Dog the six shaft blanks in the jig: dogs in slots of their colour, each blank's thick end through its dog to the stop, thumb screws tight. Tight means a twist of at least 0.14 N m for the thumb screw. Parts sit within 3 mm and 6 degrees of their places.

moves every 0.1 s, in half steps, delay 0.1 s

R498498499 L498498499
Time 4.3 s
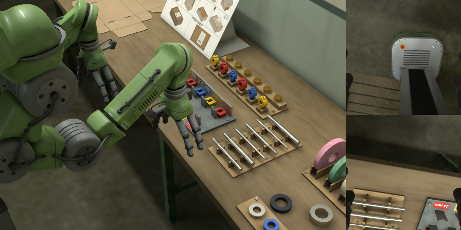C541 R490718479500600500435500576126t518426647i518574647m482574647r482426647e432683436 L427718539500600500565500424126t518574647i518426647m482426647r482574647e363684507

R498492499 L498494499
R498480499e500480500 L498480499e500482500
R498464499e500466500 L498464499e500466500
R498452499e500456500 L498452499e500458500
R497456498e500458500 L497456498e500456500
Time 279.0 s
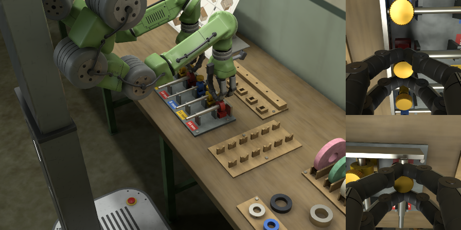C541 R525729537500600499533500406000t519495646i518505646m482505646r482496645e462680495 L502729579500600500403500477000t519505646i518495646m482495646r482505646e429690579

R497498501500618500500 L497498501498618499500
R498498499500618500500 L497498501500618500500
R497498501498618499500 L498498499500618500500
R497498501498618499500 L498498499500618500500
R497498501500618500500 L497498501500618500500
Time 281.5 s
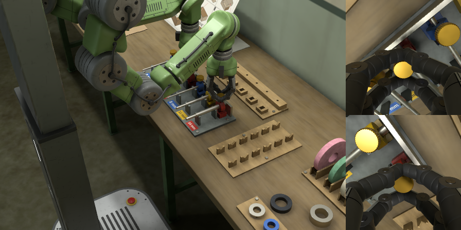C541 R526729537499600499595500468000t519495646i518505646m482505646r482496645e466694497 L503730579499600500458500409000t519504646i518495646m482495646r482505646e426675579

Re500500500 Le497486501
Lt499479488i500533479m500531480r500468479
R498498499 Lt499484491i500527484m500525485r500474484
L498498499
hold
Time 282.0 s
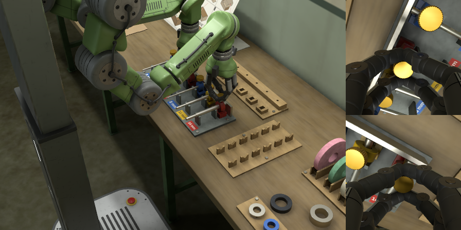C541 R525729537500600500586500449000t519495646i518505646m482505646r482496645e466694497 L502730579499600500440500420000t519504646i518495646m482495646r482505646e426673579

Rt500524486i500466477m500467478r500532478 Li500526485r500474485
Rt500517490i500474484m500475485r500524485 Lt500489494i500519489m500518490r500481489
Rt500504497i500492495m500492495r500507496 Lt500499499i500505497m500504497r500495497
Rt500494501i500506500m500505501r500494501 Lt500506501i500495500m500494500r500506500
Rt500493501i500507501m500507501r500493501 Lt500507500i500494500m500493500r500506500
Ri500506501 Lt500505501
Ri500505501 Lt499504501m500497501r500504501
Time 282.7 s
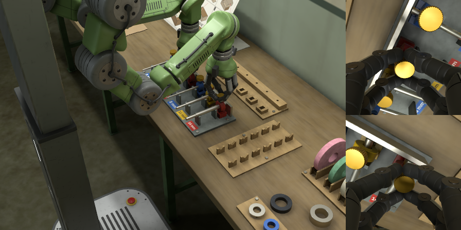C541 R525729537500600500586500449003t519489647i518509646m482509646r482490646e466694497 L502729579499600500440500420004t519510646i518490646m482490646r482510646e426673579

Ri500505501m500503500 Lr500503501
R498500499500492500500 L498500499500494500500t499502500r500503500
R498500499500454500500m500502500 L498500499500454500500r500501500
R498500499500410500500i500499500m500500501 L497500501500408500500t500499500
R497498501500386500500m500499500 L497500501500386500500r500499500
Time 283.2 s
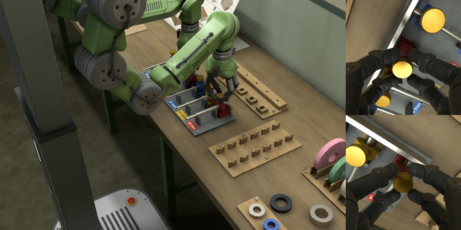C541 R525729537500600500595500469010t519488647i518514647m482513646r482488647e465693497 L503730579499600500459500409009t518513647i518488647m482488647r482513647e426675579

R497498501500382500500 L497498501500382500500
R497498501500382500500 L498498499500382500500
R498500499500382500500 L498500499500382500500
R498500499500382500500 L498500499502382501500
R498498499499382502500 L497500501502382501500
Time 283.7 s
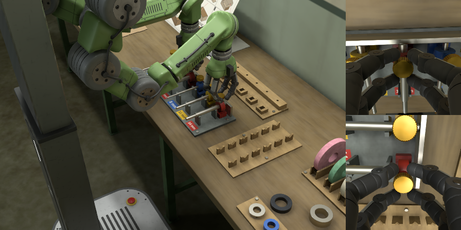C541 R525729537500600500573500569009t519488647i518512647m482512647r482488647e464688496 L502730579500600499561500420008t518512647i518488647m482488647r482512647e427680579

R498498499499382502500 L498498499500382500500
R498498499500382500500 L498498499500382500500
R497498501502382501500 L497498501502382501500
R497498501500382500500 L498500499502382501500
R498500499500382500500 L498500499500382500500
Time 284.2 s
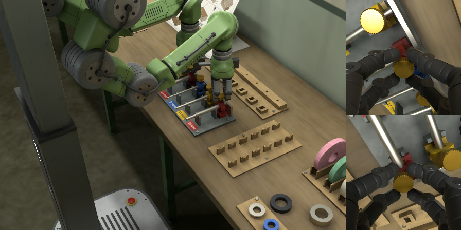C541 R525729537499600500474500596009t519488647i518512647m482512647r482488647e463683495 L502729579500600500599501516008t518512647i518488647m482488647r482512647e428685579

R498500499500382500500 L498498499500382500500
R498498499500382500500 L497498501500382500500
R497498501500382500500 L498500499500382500500
R498498499500382500500 L498500499500382500500
R498500499500382500500 L498500499502382501500
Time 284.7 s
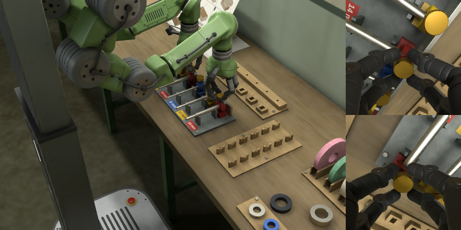C541 R525729537500600499403500522009t519488647i518512647m482512647r482488647e462679495 L502730579500600500533500595008t518512647i518488647m482488647r482512647e429690579

R498500499500382500500 L497498501502382501500
R497500501500382500500e500496500 L500498500500382500500
R497498501502382501500 L500500500500382500500
R498498499502382501500 L497500501500382500500
R500496500500382500500e502502501 L498496499500382500500
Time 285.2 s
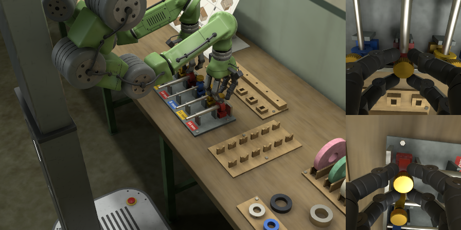C541 R525729537499600500434500425009t519488647i518512647m482512647r482488647e462676494 L503730579500600500432500573008t518512647i518488647m482488647r482512647e431695579

R498500499500382500500 L497500501500382500500
R497498501500382500500 L498500499500382500500
R498498499500382500500 L498498499500382500500
R498500499500382500500e501512503 L498498499500382500500e493476500
R498498499502382501500 L497500501500382500500e492480502
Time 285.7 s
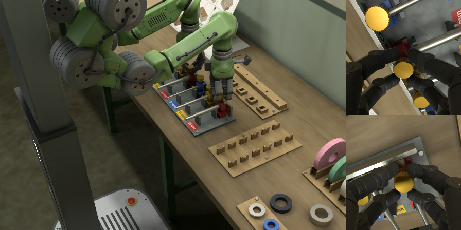C541 R526729537500600499535499406009t519488647i518512647m482512647r482488647e462676494 L503730579499600500403499475008t518512647i518488647m482488647r482512647e430693579

R497498501502382501500e500506500 L497500501501382498500
R496500500500390500500 L497500501501390498500
R498500499500430500500 L498498499500430500500
R500498500500472500500 L498496499500474500500
L498500499500496500500
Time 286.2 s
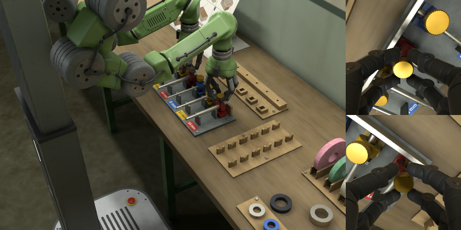C541 R525729537499600500593500464009t519488647i518512647m482512647r482488647e462675494 L503729579500600500454500411008t518512647i518488647m482488647r482512647e431694579

hold
hold
Rt500503500i500497500m500497500r500503500 Lt500497500i500503500m500503500r500497500
R498498499t500506500i500494500m500495500r500505500 L497498501t500494500i500505500m500505500r500495500
Rm500495500r500505500 Lm500505500r500495500
Rt500506500i500494500m500495500r500505500 Lt500495500i500505500m500506500r500495500
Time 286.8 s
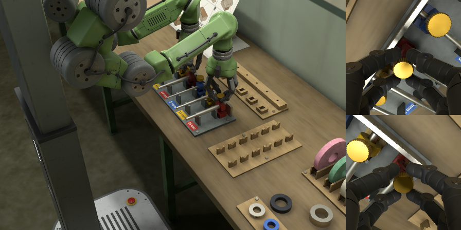C541 R525729537499600500594500465001t519492647i518509647m482509647r482491647e462675494 L503729579500600500455500411001t518508647i518491647m482491647r482509647e431694579

Rt500505498i500493497m500494497r500507497 Lt500494497i500507497m500507497r500493497
Rt500515492i500479488m500480489r500521489 Lt500484492i500521489m500521489r500479489
Rt500524486i500467478m500468480r500533479 Lt500476485i500533479m500533478r500468479
Rt499526484i500464475m500465477r500535476 Lt500474484i500535476m500535476r500466477
hold
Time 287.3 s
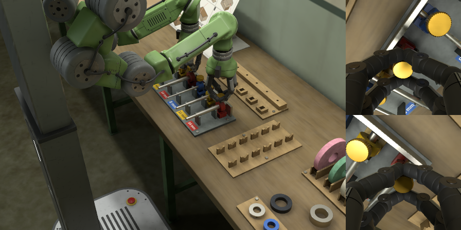C541 R526729537499600500593500465000t519496646i518506646m482505645r482495646e462675494 L503730579500600500454500411000t518504646i518494646m482495646r482505646e431694579

Rt499524485m500467478 Li500534477
hold
hold
R497496501500508500500 L497498501500508500500
R497496501500548500500 L497498501500548500500e497488501
R498498499501592498500 L497498501500590500500
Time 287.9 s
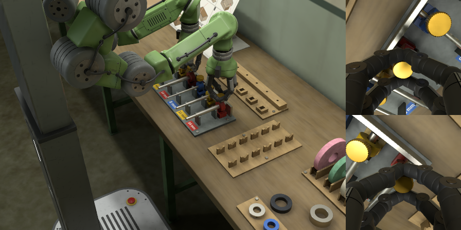C541 R525729537499600500591500459000t519496646i518505646m482505645r482495646e462676495 L503730579500600500449500414000t518504646i518494646m482495646r482505646e430694579

R497498498501614498500 L498498499500612500500
R496498500498618499500 L497498498498618499500
R497498501498618499500 L497498501498620499500
R499498502500618500500 L497498501500618500500
R498498499500618500500 L497498501500616500500
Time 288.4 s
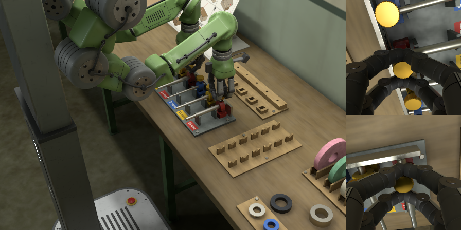C541 R525729537500600499512499401000t519496646i518505646m482505645r482495646e463681495 L502730579500600500400500499000t519504646i518494646m482495646r482505646e429689579

R498498499500618500500 L498498499500618500500
R497498501498618499500 L497498501498618499500
R497498501498618499500 L497498501498618499500
R498498499500618500500 L498498499500618500500
R498498499501620498500 L498498499501618498500
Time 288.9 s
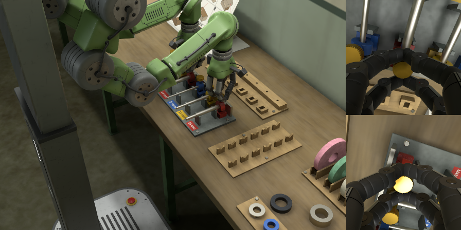C541 R525729537500600500419499442000t519496646i518505646m482505645r482495646e464686495 L502730579500600500451500587000t519504646i518494646m482495646r482505646e428685579

R498498499498620499500 L497498501500618500500
R497498501498618499500e505510503 L497498501500618500500
R497498501500618500500 L498498499500618500500
R498498499500618500500 L497498498498618499500
R498498499500618500500 L497498501498620499500
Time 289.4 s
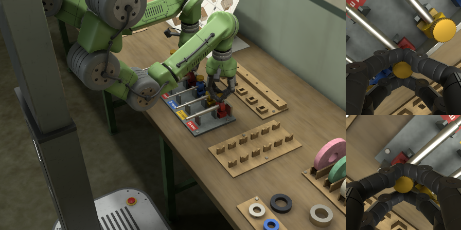C541 R525729537500600500410500545000t519496646i518505646m482505645r482495646e465691496 L503730579499600500553500585000t519504646i518494646m482495646r482505646e427680579

R498498499500618500500 L497498501500620500500
R498498499500618500500 L497498501501618498500
R498498499500618500500 L497498501501618498500
R497498501498618499500 L497498501500618500500
R496498500500620500500 L498498499500618500500
